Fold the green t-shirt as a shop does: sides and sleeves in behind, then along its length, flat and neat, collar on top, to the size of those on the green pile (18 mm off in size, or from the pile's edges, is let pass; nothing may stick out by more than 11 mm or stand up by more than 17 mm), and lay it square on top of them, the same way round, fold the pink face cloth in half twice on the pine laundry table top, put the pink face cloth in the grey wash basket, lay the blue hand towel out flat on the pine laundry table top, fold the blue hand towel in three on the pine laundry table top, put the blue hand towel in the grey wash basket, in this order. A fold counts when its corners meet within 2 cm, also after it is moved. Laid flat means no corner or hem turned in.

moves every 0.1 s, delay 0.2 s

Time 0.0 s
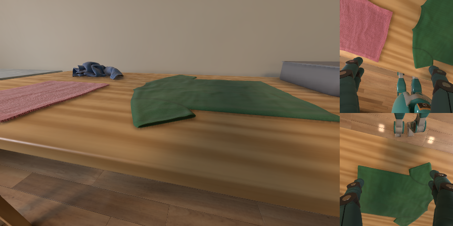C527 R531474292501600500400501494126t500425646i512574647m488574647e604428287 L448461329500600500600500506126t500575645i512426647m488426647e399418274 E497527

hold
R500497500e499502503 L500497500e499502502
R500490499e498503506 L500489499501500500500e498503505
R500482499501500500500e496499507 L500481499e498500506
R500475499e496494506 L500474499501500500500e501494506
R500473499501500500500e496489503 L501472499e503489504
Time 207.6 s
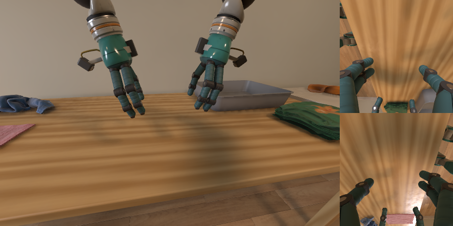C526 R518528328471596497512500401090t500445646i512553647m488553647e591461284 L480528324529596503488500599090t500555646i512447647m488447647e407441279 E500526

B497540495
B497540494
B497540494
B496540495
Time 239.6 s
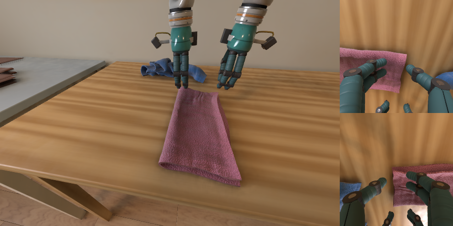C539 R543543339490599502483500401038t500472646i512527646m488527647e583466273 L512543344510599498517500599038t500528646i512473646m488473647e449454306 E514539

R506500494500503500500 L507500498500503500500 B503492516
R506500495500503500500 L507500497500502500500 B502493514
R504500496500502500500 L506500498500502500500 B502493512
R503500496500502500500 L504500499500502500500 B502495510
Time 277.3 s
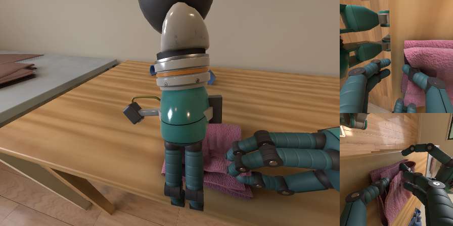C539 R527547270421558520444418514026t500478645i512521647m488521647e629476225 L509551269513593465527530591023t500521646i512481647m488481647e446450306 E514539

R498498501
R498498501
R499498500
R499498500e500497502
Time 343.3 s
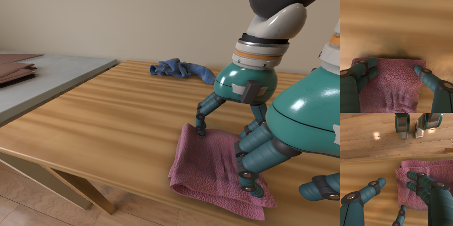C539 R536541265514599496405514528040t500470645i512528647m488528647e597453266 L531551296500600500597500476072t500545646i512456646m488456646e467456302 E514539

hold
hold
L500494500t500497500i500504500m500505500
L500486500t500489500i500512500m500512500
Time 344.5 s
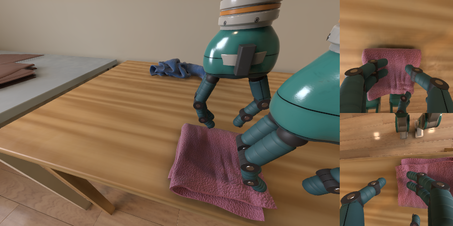C539 R536541265514599496405514528040t500470645i512528647m488528647e597453265 L525538292514599497596485476034t500526645i512475647m488475647e450445305 E514539

L491500495t500492498i500506499m500506499
Lt500501500i500499500m500500501
Lt500497500i500502500m500502500
Lt500502502i500500501m500500501
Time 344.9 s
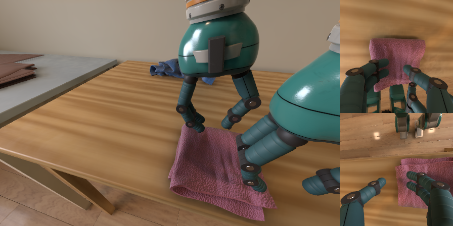C539 R536541265514599496405514528040t500470645i512528647m488528647e597453265 L520537289520598495595479476022t500519644i512480646m488480646e443445305 E514539

Rt500504500i500495500m500496500 Lt500499500i500502500m500502499
R501500500501500502500m500495500 Lt500501501i500501501m500501500
R503500500502499505500t500504500i500495500m500495500
R505500500502499508500t500500501i500499500m500499500 Lm500499501
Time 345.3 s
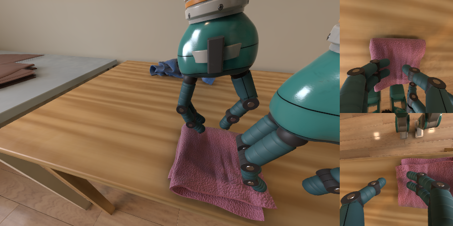C539 R536541265512599496405513528035t500473645i512525647m488526647e598453265 L520537289520598495595479476023t500520645i512480646m488481646e444445305 E514539

R506500500503499510500t500504499i500497499m500497499
R507500500504499513500t500503500i500499500m500498500
R507500499504499515500t500504499i500497499m500497499
R507501499504499516500t500506498i500494499m500495499
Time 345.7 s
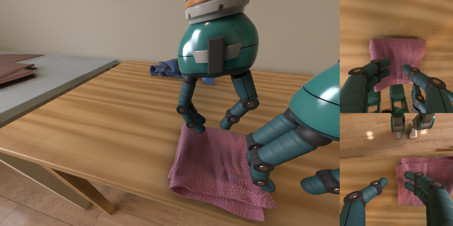C539 R538541265500600500404500527030t500475645i512523646m488523646e609454256 L520537289520598495595479476024t500521646i512480647m488480647e443445305 E514539

R507501499504499517500t500500501i500500501m500500501
R506501499505499516500t500499501i500501501m500501501
R504501500505499516500
R503501500504499516500
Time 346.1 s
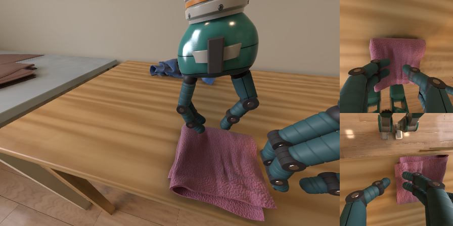C539 R540541265475597506407475525024t500479645i512520646m488520646e622456240 L520537289520598495595479476024t500521646i512480647m488479647e443445305 E514539

R503501499504500516500
R503501499504500516500
R502502499504500516500
R502503499505500516500
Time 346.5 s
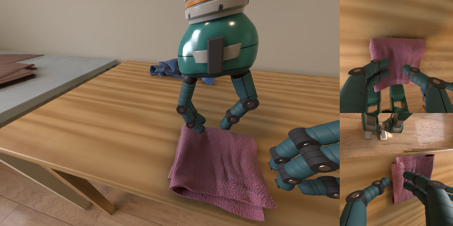C539 R541541264453587512415451522027t500478646i512521647m488521647e630458226 L520537289520598495595479476024t500521646i512480647m488479647e443445305 E514539

R502504499505499516500
R502506499504500516500
R502507499504500515500
R501507499504500513500
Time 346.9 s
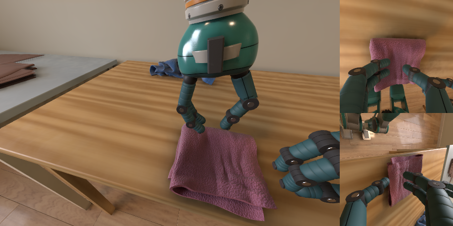C539 R541542264433572516430431518027t500477646i512521647m488521647e633461216 L520537289520598495595479476024t500521646i512480647m488479647e443445305 E514539

R500507499504500510500
R497510500502499506500
R495512500
R496509500
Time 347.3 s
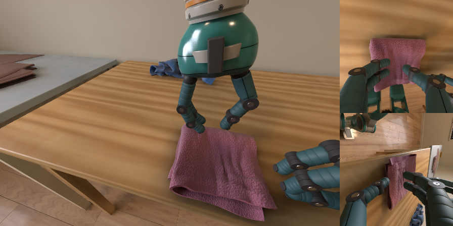C539 R541546264421558520444418514027t500477646i512521647m488521647e634472210 L520537289520598495595479476024t500521646i512480647m488479647e443445305 E514539

hold
hold
hold
L499500495498500499500t500499500i500501500m500502500
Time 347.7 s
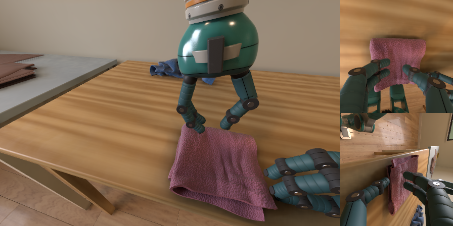C539 R540548264420557520444418514027t500477646i512521647m488521647e634474211 L520537289520598495595479476024t500521646i512480647m488479647e443445305 E514539

R499501499 L498500489497500497500t500495499i500504499m500504499
R497502499 L497501482495501495500t500496500i500504500m500504500
R496502499 L496501476493501494500t500497499i500503499m500503499
R497501500 L495502473491501494500t500494498i500505498m500505498e487508502
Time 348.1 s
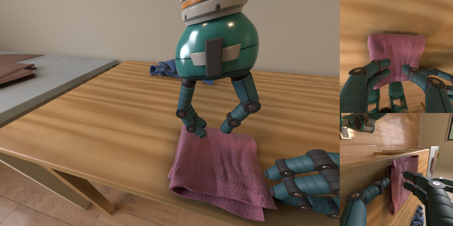C539 R539549264421557520444418514027t500477646i512521647m488521647e633474211 L519537284524597491594474476018t500518645i512482646m488482647e441446306 E514539

R497500500 L495503473491501494500t500499500i500501500m500501500e488509502
R496500500 L496504474491500493500t500496499i500503499m500503499e487512502
R496500501 L497503475491500493500t500494498i500505499m500505499
R496500502 L497504475490501494500t500500501i500499500m500500501
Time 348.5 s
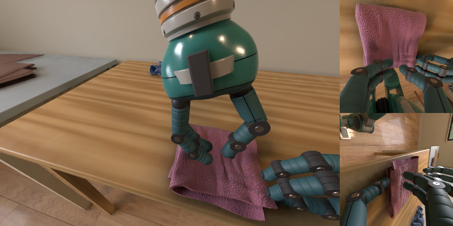C539 R537548264421557520444418514027t500477646i512521647m488521647e633474213 L517538271534591477590461480011t500514644i512486646m488485646e435450306 E514539

R496500502 L498506475489502495500t500498500i500502500m500502500
R496500501 L498507476488502496500t500505502i500497501m500497501
R496500501 L499509478488502497500i500498501
R495500501 L500513483490501497500i500498501
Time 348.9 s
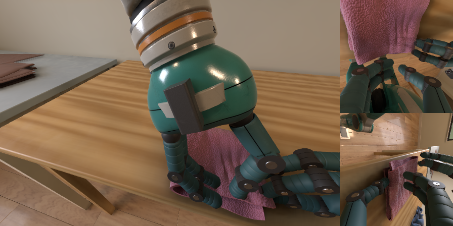C539 R536548264421557520444418514027t500477646i512521647m488521647e633474215 L517540261539584463587453485008t500512644i512487645m488487646e431458307 E514539

R495500501 L501517487492501498500
R497500501 L501518492
R498500501 L500517496
R499500500 L500511499500500500500
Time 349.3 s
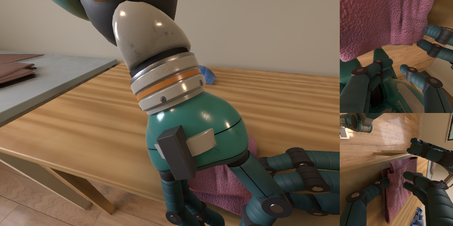C539 R534548265421558520444418514027t500477646i512521647m488521647e632474217 L517547255541578453585449489014t500516645i512485646m488485646e430468307 E514539

hold
hold
hold
Rt500505500i500494500m500495500
R501500500
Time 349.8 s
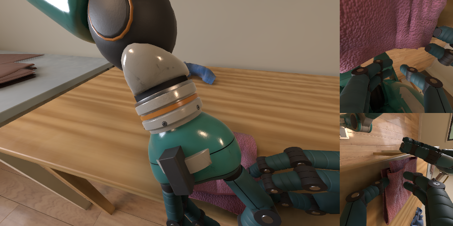C539 R534548265421557520444418514027t500478646i512521647m488521647e632474217 L517549255541578453585449489014t500516645i512485646m488485646e431471307 E514539

R502501499t500505500m500495500
R503502499t500505500i500494500m500495500
Rt500505500i500494500m500495500
R502501500t500505500i500494500m500495500
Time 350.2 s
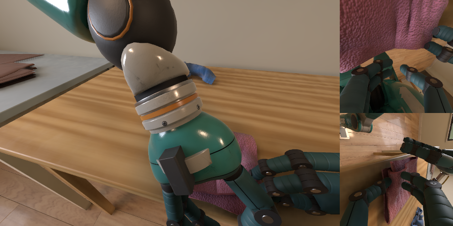C539 R535549264421557520444418514014t500484646i512514647m488516647e632474216 L517549255541578453585449489014t500516645i512485646m488485646e431470307 E514539

R502502500t500505500i500494500m500494500
R502503499t500505500i500494500m500494500
R502502499t500505500i500494500m500494500
R502502500t500505500i500494500m500494500
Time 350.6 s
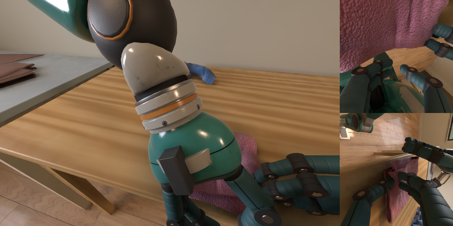C539 R535550264421557520444418514004t500489646i512509647m488510647e633475215 L517549255541578453585449489014t500516645i512485646m488485646e431470307 E514539

Rt500506500i500493499m500494500
Rt500507499m500493499
Rt500504498i500495498m500497499
Rt500508496i500491496m500494497
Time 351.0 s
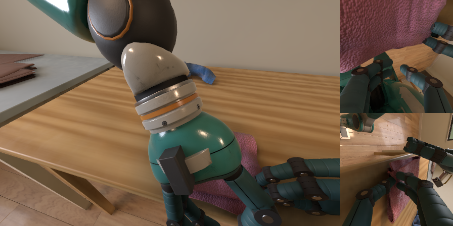C539 R536550264421557520444418514000t500490647i512506648m488506648e633476215 L517549255541578453585449489014t500516645i512485646m488485646e431470307 E514539

Rt500512494i500488495m500491496
Rt500514494i500487495m500490496
Rm500491496
Ri500488495
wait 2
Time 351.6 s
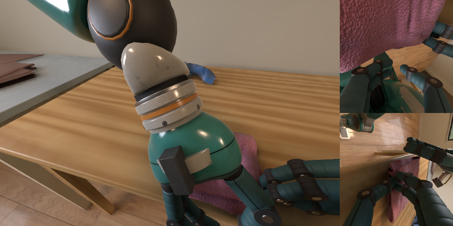C539 R536550264421557520444418514000t500493646i512507649m488500645e633475215 L517549255541578453585449489014t500516645i512485646m488485646e431470307 E514539

R500498499
R499496499
R499496499
R500497499
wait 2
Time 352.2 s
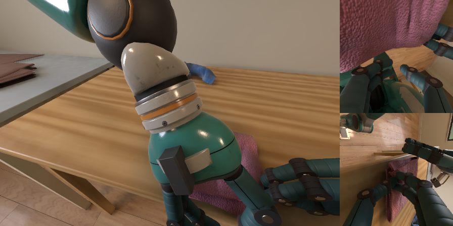C539 R536549264421557520444418514000t500493646i512507649m488500645e633474214 L517549255541578453585449489014t500516645i512485646m488485646e431470307 E514539

hold
R498498499
R496496498
R496495497
R496496497
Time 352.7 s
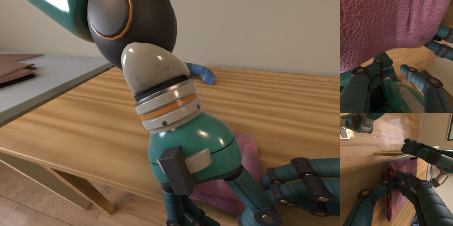C539 R535548263421557520444418514000t500493646i512507649m488500645e633473215 L517549255541578453585449489014t500516645i512485646m488485646e431470307 E514539

hold
R499499499
hold
hold
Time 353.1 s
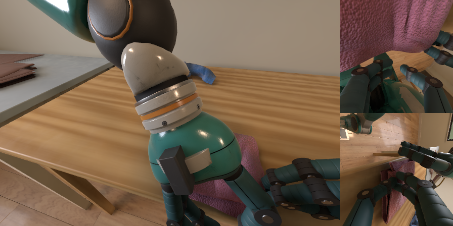C539 R534547262421558520444418514000t500493646i512507649m488500645e633472216 L517549255541578453585449489014t500516645i512485646m488485646e431470307 E514539

R501496502
R501493503
R501492502
R502491502
